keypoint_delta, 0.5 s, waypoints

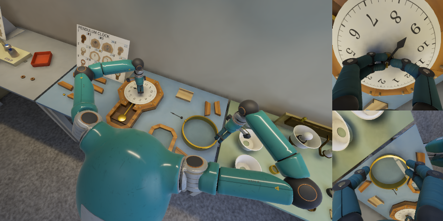R 355 709 352, -1 100 0, -81 0 -58, 80, tips 0 -49 145, 12 48 146, -12 48 146. L -124 857 758, 0 100 1, -19 -1 98, 6, tips 0 13 129, 12 -8 130, -12 -11 130. Base. Camera 907, 6 82 57, 100 -7 0

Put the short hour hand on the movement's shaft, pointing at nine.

R500500500496500497504500503t500500500i500500500m500500500 L500501500492500509508500491t500505500i500495500m500495500 B500500500
